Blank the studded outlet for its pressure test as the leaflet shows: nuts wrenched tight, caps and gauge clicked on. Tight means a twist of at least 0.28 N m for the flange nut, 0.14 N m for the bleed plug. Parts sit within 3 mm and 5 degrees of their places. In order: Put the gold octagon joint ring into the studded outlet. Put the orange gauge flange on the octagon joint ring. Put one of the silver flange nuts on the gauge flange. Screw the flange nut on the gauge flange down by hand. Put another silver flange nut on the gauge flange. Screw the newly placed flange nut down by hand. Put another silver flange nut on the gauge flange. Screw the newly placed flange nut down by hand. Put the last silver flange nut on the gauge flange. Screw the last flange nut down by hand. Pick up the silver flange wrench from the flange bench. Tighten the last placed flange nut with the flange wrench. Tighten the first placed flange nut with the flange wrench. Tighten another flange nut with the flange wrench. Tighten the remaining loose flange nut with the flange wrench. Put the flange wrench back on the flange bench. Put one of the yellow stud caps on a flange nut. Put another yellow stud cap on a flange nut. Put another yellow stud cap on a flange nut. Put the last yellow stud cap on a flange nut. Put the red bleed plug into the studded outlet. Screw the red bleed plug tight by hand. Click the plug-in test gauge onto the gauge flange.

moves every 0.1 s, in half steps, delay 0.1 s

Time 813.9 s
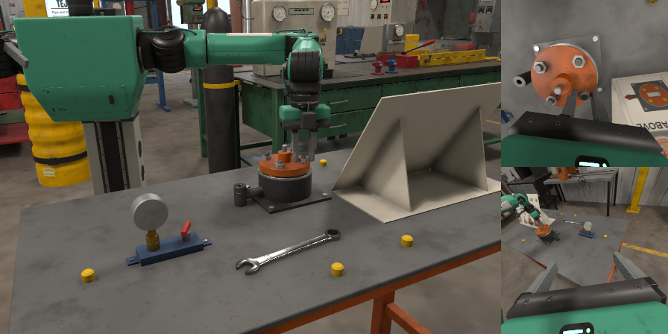C521 R368524474574552459449504414110e249547494 L530585484500600499599500511027e540526577

L496498502499400502500
L498496503499390502500
L499496502500384500500
L497496501500384500500
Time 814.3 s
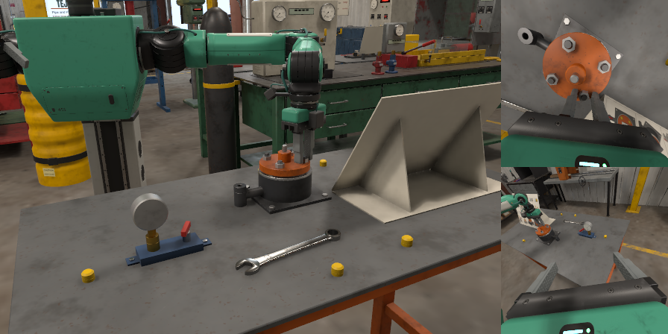C521 R368524474574552459449504414110e249547494 L530585484500600499570501571027e540526577

L497498501499384502500
L499498502499384502500
L499498504500384500500
L498496503500384500500
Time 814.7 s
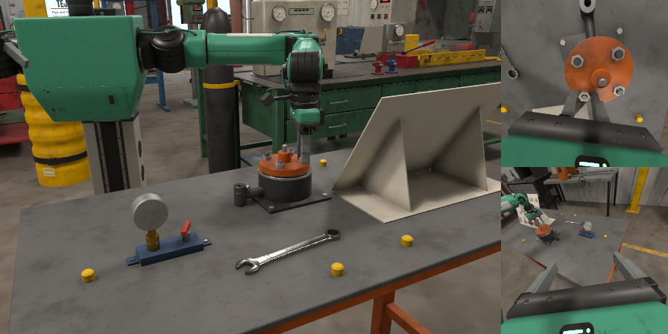C521 R368524474574552459449504414110e249547494 L530585484500600500482500598027e540527577

L497496501499384502500
L497498501499386502500
L498498503500384500500
L498498503500384500500
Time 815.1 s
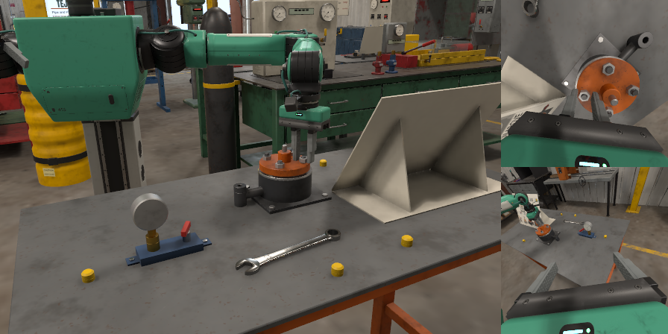C521 R368524474574552459449504414110e249547494 L530585484500600500419500559027e540527577

L499498502499384502500
L499496502499384502500
L499496502500384500500
L496498502500384500500
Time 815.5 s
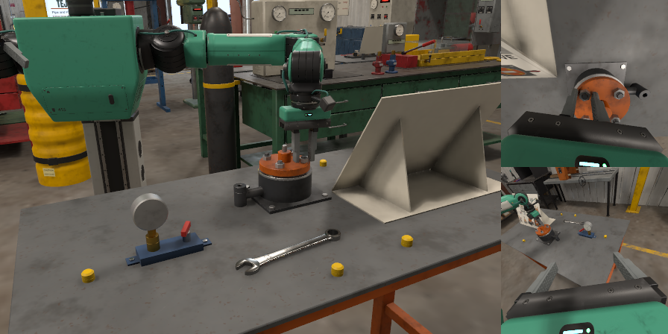C521 R368524474574552459449504414110e249547494 L530585484499600500405500467027e540527577

L496498502500384500500
L498496503500384500500
L499498502499384502500
L499498502499384502500
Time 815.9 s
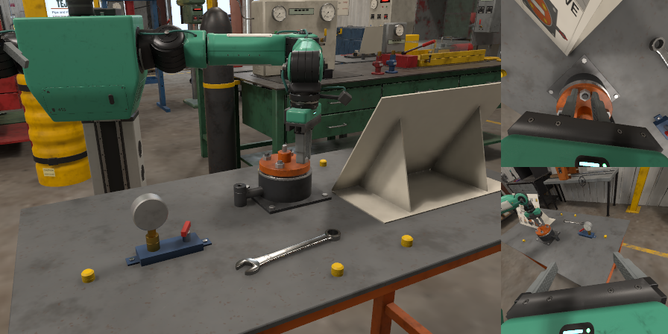C521 R368524474574552459449504414110e249547494 L530585484500600500453500412027e540527577

L497496501502384501500
L497496501502390501500
L497498501500414500500
L498498503500442500486
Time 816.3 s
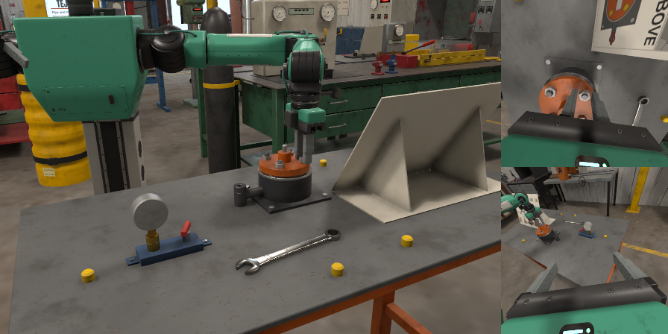C521 R368524474574552459449504414110e249547494 L530585484499600500542501409027e540527577

L498498503500470500500
hold
hold
L498498503500506500500
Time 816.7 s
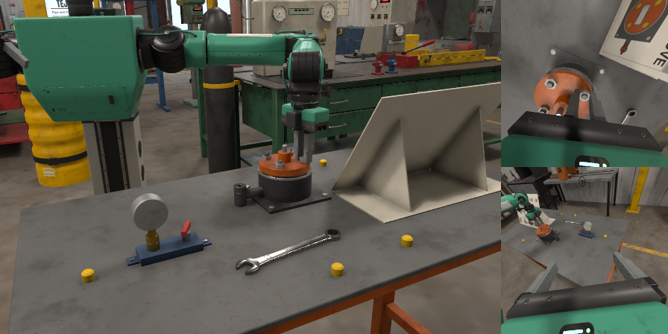C521 R368524474574552459449504414110e249547494 L530585484499600500559500419018e540527577

L498498503500538500500
L498498503500574500500
L498498503500598500500e502498497
L498498503499610497500
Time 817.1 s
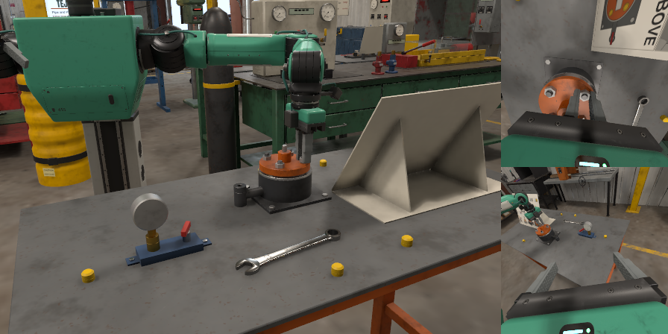C521 R368524474574552459449504414110e249547494 L530585484499600500526500403018e540527577

L498498503499614497500
L498498503500616500500
L498498503500616500500
L498498503499616497500
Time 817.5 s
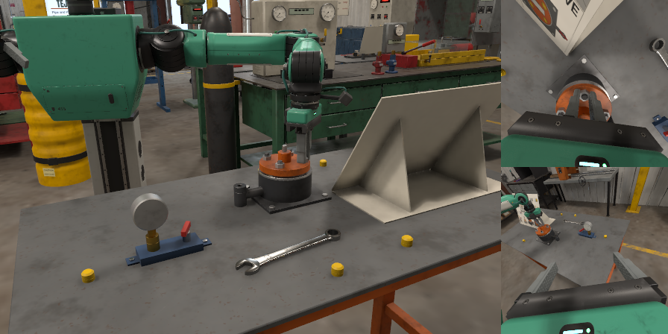C521 R368525474574552459449504414110e249547494 L530585484499600500445500417018e540527577

L498498503499616497500
L498498503500616500500
L498498503500616500500
L498498503501616498500
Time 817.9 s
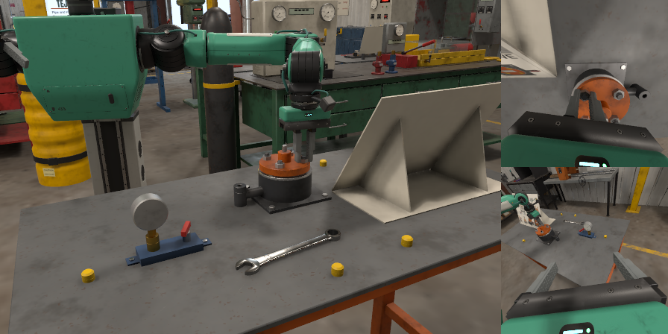C521 R368524474574552459449504414110e249547494 L530585484500600500403500477018e540527577

L498498503501614498500
L498498503501616498500
L498498503498616499500
L498498503498616499500
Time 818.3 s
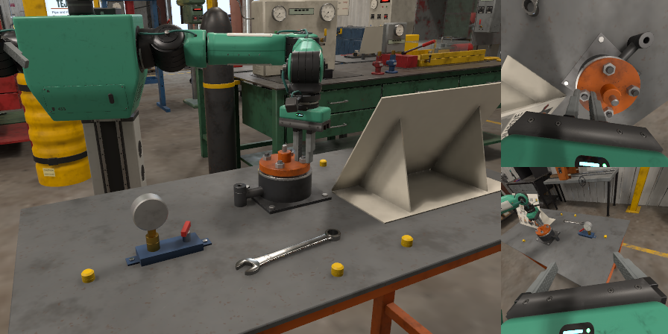C521 R368524474574552459449504414110e249547494 L530585484500600500426500567018e540527577

L498498503499616497500
L496498502501616498500
L496498502501616498500
L496498502501616498500
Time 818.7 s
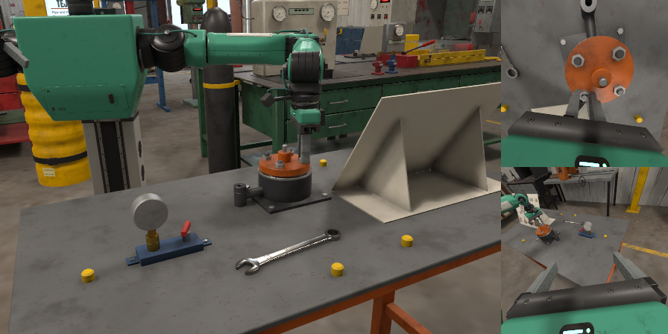C521 R368524474574552459449504414110e249547494 L530585484500600500502500600018e540527577

L498498503499616497500
L498498503498616499500
L498498503501616498500
L498498503501610498500
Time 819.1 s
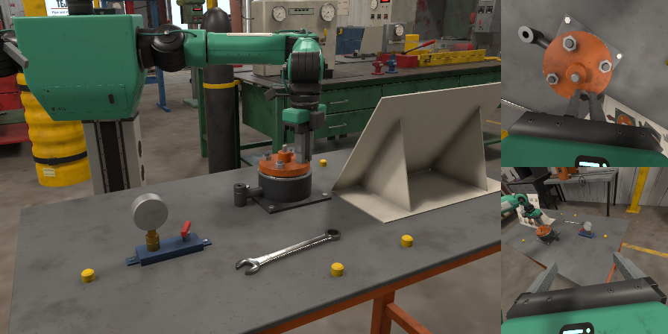C521 R368525473574552459449504414110e249547494 L530585484500600499577501564018e540527577

L498498503500588500500
L498498503500558500510
L498498503500530500509
hold
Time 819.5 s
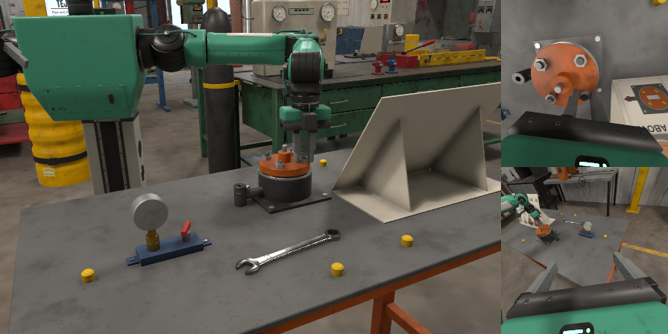C521 R368524474574552459449504414110e249547494 L530585484499600500599501513027e540527577

hold
hold
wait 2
L496496502500462500500
L496496502500422500500
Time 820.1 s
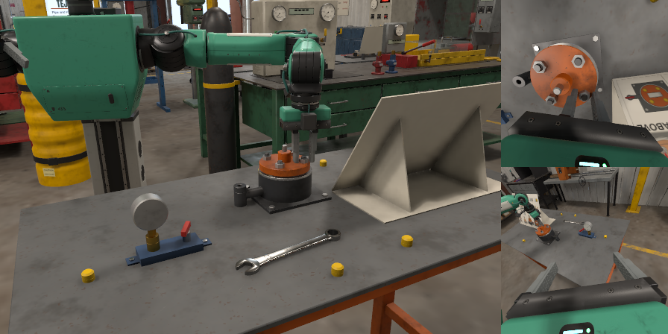C521 R368524474574552459449504414110e249547494 L530585484499600500599501511027e540527577

L498498503500398500500
L499498502500390500500
L499498502500386500500
L499498502500384500500
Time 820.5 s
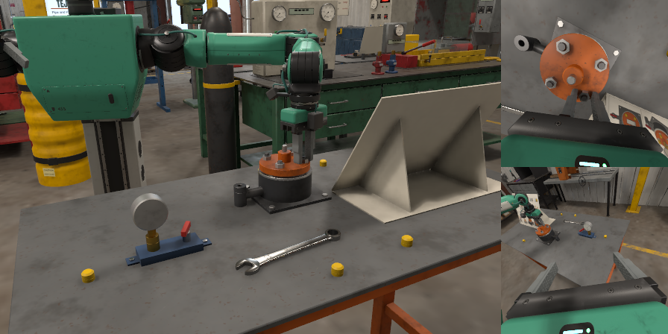C521 R368524474574552459449504414110e249547494 L530585484500600500570500571027e540527577

L499496502499384502500
L499496502499384502500
L498496503500384500500
L496498502500384500500
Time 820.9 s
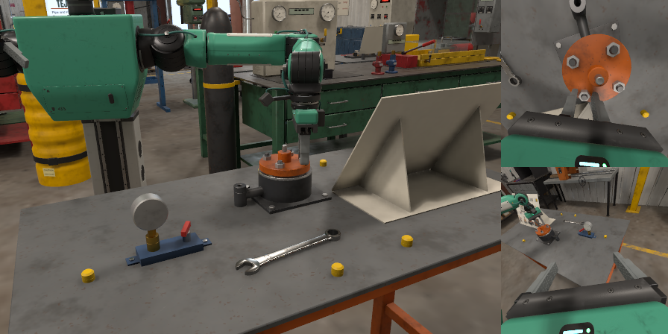C521 R368524474574552459449504414110e249547494 L530585484500600500492500600027e540527577

L496498502500384500500
L499498502500384500500
L499498502499384502500
L499498502499384502500
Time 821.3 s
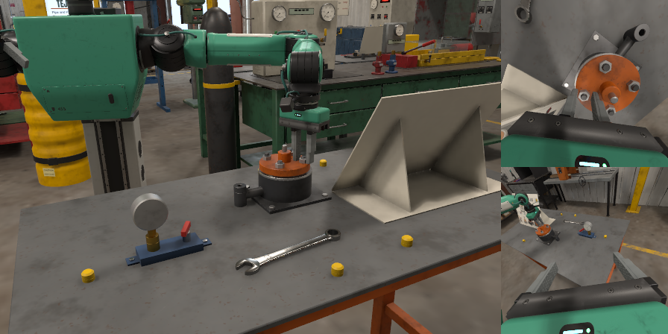C521 R368524474574552459449504414110e249547494 L530585484500600501419500559027e540527576

L498496503500384500500
L496496502500384500500
L497498501500384500500
L497498501500384500500
